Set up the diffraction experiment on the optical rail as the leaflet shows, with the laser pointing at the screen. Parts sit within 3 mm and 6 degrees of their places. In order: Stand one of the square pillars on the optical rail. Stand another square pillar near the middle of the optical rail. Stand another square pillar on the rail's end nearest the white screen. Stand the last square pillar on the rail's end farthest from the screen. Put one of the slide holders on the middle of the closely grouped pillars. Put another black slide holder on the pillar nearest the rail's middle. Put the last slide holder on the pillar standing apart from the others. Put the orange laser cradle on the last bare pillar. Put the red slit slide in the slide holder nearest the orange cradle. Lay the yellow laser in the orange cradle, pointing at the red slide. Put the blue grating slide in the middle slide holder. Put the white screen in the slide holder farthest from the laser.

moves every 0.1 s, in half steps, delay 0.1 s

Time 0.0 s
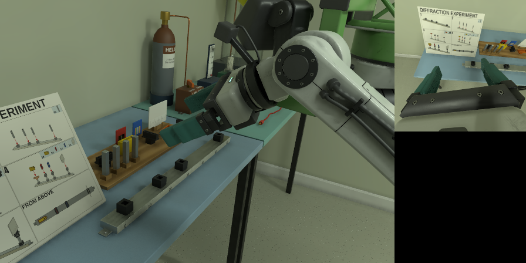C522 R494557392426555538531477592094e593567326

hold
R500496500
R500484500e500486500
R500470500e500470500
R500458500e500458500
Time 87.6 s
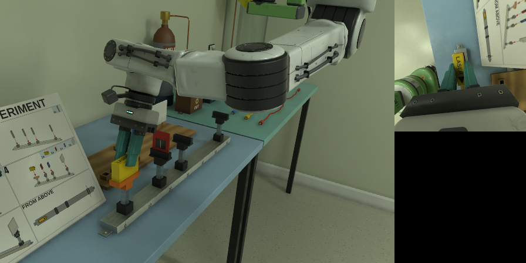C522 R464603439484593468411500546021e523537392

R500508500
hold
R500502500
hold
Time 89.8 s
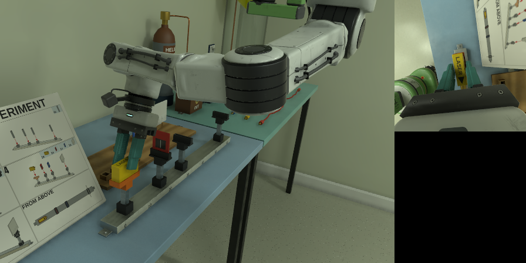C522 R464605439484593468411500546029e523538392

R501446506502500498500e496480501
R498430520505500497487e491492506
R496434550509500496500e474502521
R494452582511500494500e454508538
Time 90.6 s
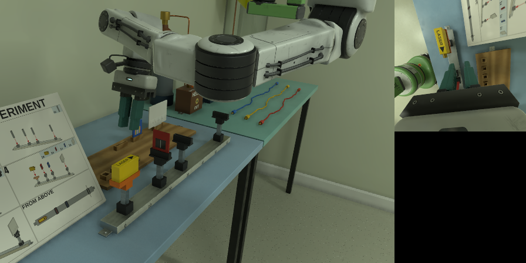C522 R462590463491598481411500546022e511536402

R491528610518500491500e453518562
R491526610518500491500e459530563
R491526610520500492500e463532566
R491524608518500491500
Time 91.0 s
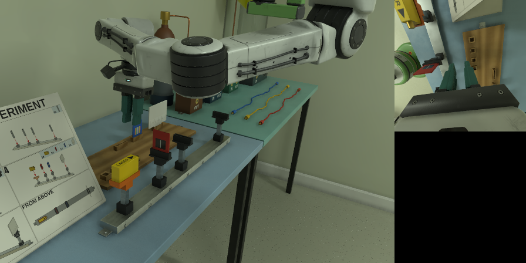C522 R460596487498600494411501546022e501539415

R491526608518500491500
R491526610518502491500
R491524610520500492500
R491524610520500492500
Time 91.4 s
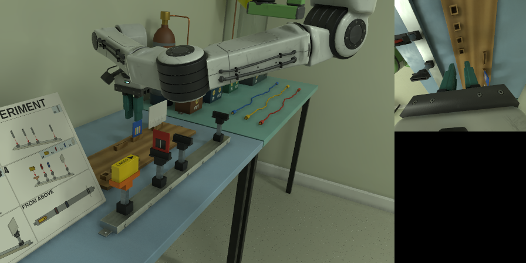C522 R458601510505600507412501547022e494546431

R491524608518500493500
R491524608518500493500
R491524608518500491500
R490524606518500491500
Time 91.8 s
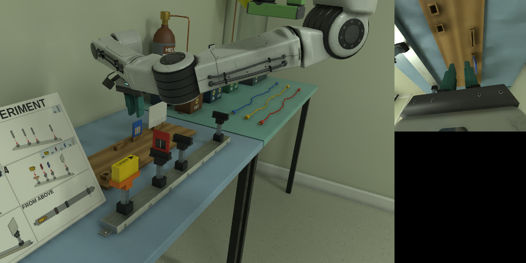C522 R456607533511597520411501546022e491553448

R491522598518500493500
R493524578515500497500
R496528544
R497526516504500501500
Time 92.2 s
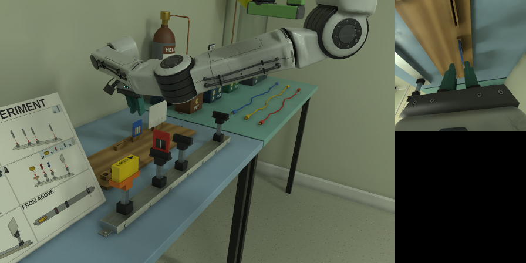C522 R455612552516594530412500547022e491557464

R500516502
hold
hold
R498500500
R500508500
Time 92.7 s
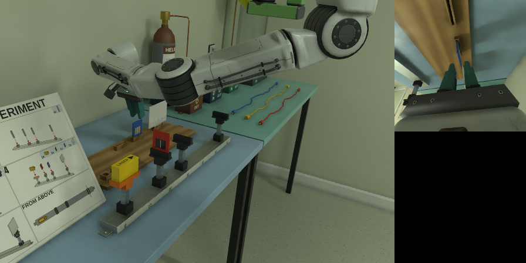C522 R455615553516594531412500547022e492559466

R500516500
R500526498
R500532498500500500478
R500532500
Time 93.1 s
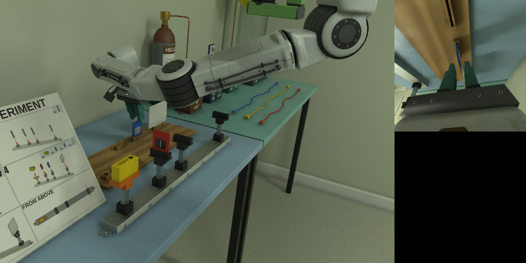C522 R455618553516594531412500547022e492561467

R500522500e501504504
R500510500
hold
hold
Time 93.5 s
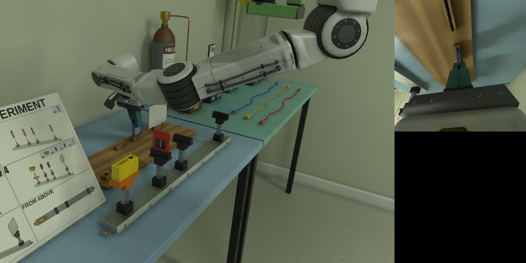C522 R455623553516594531412500547003e493562467

hold
R500486500
R502468498500498500500
R508446491500492500500
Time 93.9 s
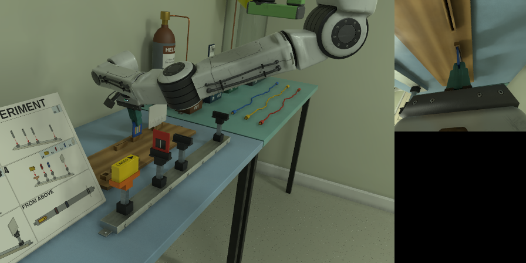C522 R455622553516594531412500547002e493562467

R514434482500486500500
R524444472500476500500e499490443
R532464461500466498500e507500432
R535476458500462498500
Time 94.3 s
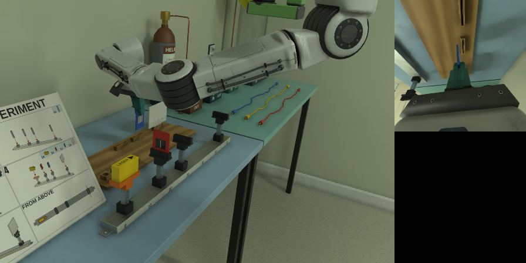C522 R458610548511594533406499534002e492559459

R535478456500462498500
R537480456500462498500
R535478456500460500500
R535478456498460500500
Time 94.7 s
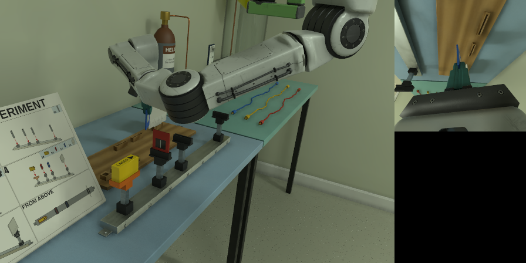C522 R466606539502594535400500506002e496562444

R535478456498462498500
R535480454500462498500e522506451
R535478454500462500500e521502453
R535478454500462500500e522504457
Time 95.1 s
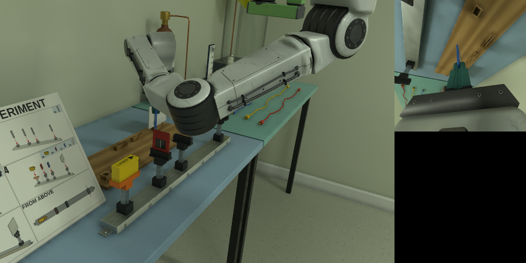C522 R473601529492594534403500477002e501564433

R535478456500460498500e521504463
R535478454500460498500
R535478454498462500500
R535478454498462500500
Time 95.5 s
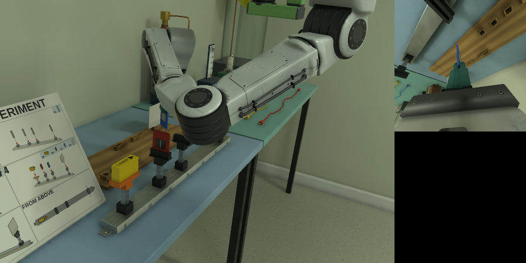C522 R481596519482594531413500450002e505565424

R535478454500460500500
R536478452500460500500
R536478452500462498500e517496477
R535480454500462498500e506472471
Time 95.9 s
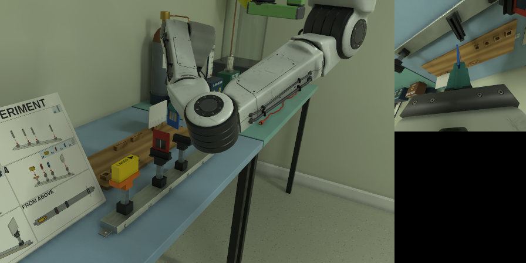C522 R488592509474594524431500427002e510566418

R533482455498464500500e497450465
R530494463498470500500e496448469
R521508474500478498500e503464474
R511522486500488498500e504478480
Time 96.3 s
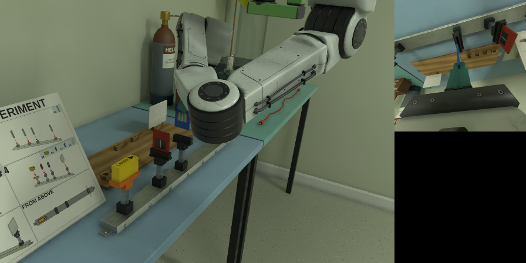C522 R495590501469594517451500413002e511558412

R503524494e502486488
R502516500e501494496
hold
hold
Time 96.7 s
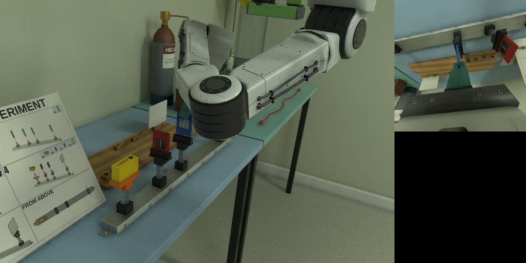C522 R495594499469594516454500411002e511555409

hold
R498500500
R498504502502502502500
R498506502
R498508500
R500510500
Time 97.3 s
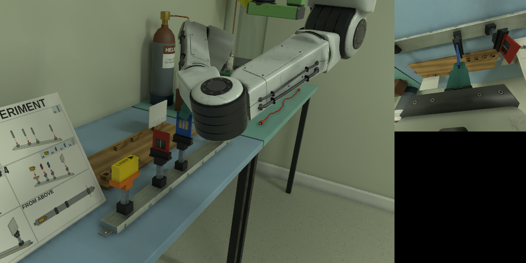C522 R495594500469593517453500412002e512556409

R500510500
R500510500
R500510500
R502510500
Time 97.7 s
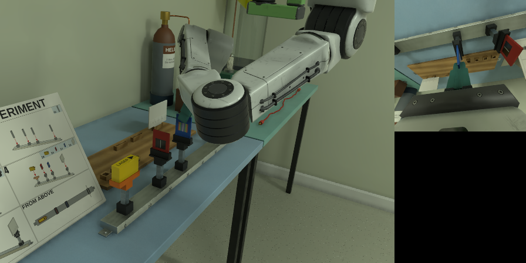C522 R495597500469593517453500412002e513557408

R500510500
R500508500
hold
hold
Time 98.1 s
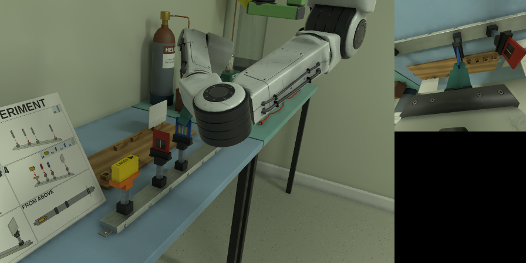C522 R495599500469593517453500412002e514558408

R500502500500500500510
hold
hold
hold
R500496500500500500509
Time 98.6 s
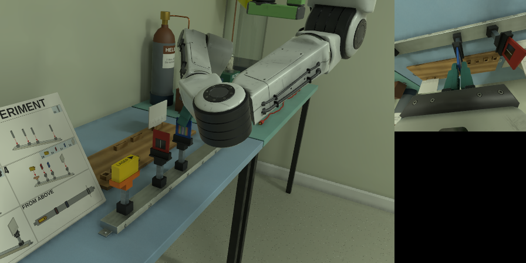C522 R495599500469594517453500412012e514558408

R500484500
R500468502
R498448512500506500500
R493436525500512500500
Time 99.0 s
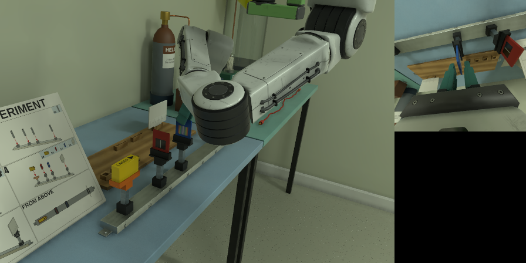C522 R495596500469594517453500412021e513557408

R485448544500524502500e457460533
R482474562500534500500e458470541
R479496569500538500500
R478510571502538500500
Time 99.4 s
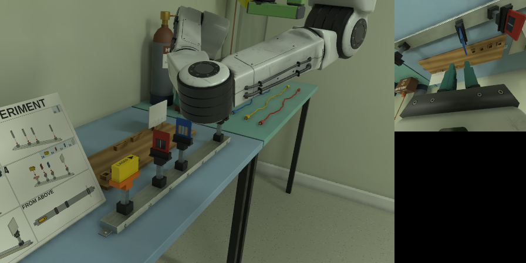C522 R492586508472594521439500421021e504550415

R478514571502538502500
R478516571502538500500
R479516569502538500500
R479516567500536500500
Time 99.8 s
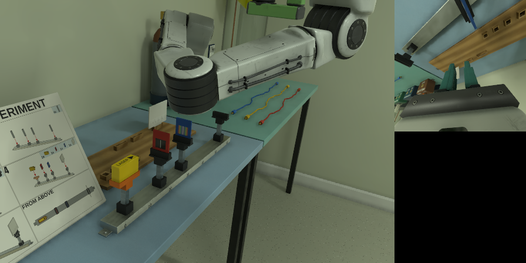C522 R488589524479593529419500441021e498550425

R481516570500536502500
R481516570502538502500
R481516570502538500500e482498553
R479516567502538500500
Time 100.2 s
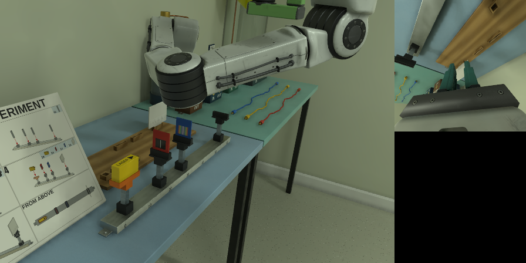C522 R483592538487593534406500465021e493551437

R479516567500538500500
R481516568500538500500
R481514570502538500500
R481514568502538500500
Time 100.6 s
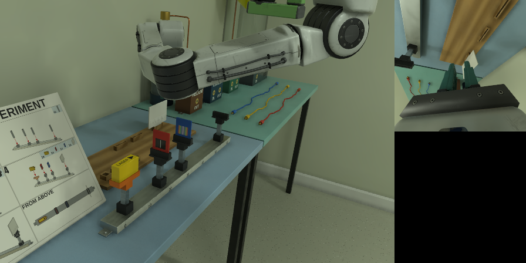C522 R479596553498593536400500493021e490551450

R479514565502536502500
R479516567502536502500
R479516567500538500500
R481516566500538500500
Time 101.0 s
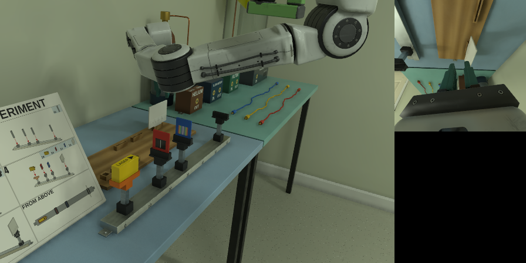C522 R474599567507593536402500520021e489551466

R482516560502534500500
R484518550502528502500
R490524531502518502500
R496526511
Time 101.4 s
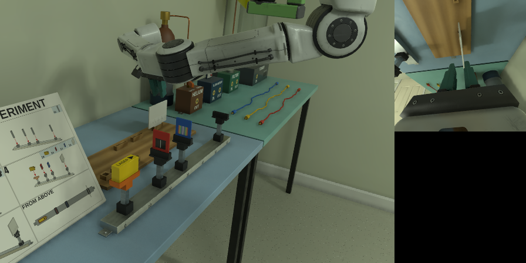C522 R471603580517593533410501544021e490550483

R498518502e500502502
R500506500500500500500
hold
hold
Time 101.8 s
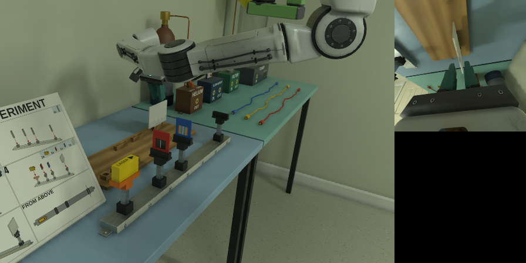C522 R470607582517593533412500547021e491551486

hold
R500508500
R500516500
R500526500
R500532498500500502478
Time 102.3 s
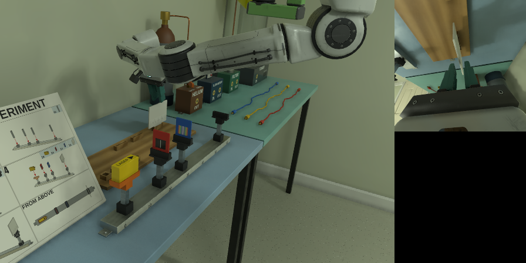C522 R470609582517593533412500547021e491552486

R500532498
R500522500
R500510500
hold
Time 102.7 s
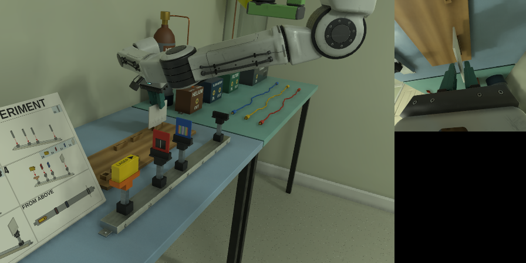C522 R470615581517593533412499547021e492555486

hold
hold
hold
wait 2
R500484500
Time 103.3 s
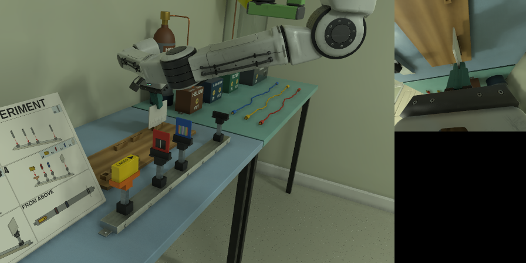C522 R470615581517593533412499547002e492555486

R502466500500498500500
R507440497500494500500
R515424495500488500500e484466477
R531432490500476498500e484470464
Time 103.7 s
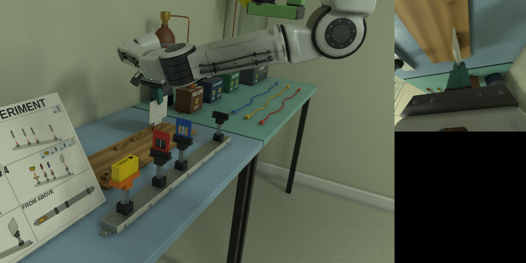C522 R471609581516593533411499545002e491553485

R543452486500466498500
R548468483500462500500
R550476483500462500500
R550480481500462498500
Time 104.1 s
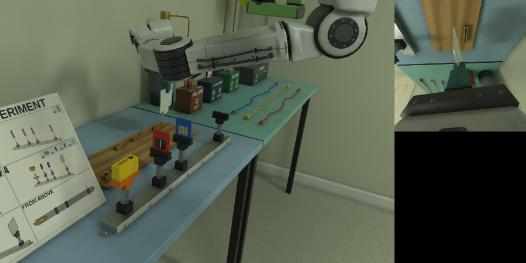C522 R478597578508593536403499524002e488548476

R548482481500460498500
R548482483498460498500e495486483
R550482483498460500500
R550480481500462500500
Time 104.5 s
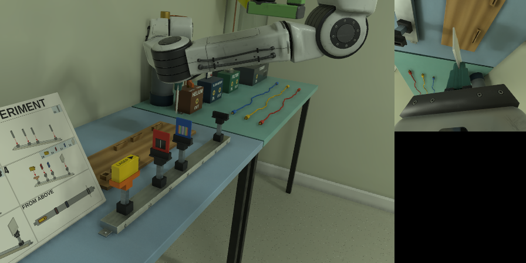C522 R489593575498593537400500496002e487547471

R548480481500462500500
R548480481500460498500
R550482481500460498500
R550482481500460498500e498486520
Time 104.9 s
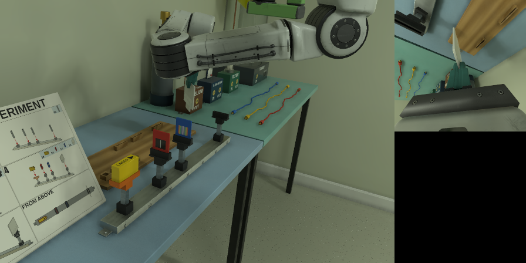C522 R499589571488593535405500468002e487545470

R550480481498460500500
R548480481498460500500
R549480479500460500500
R551482479500460500500
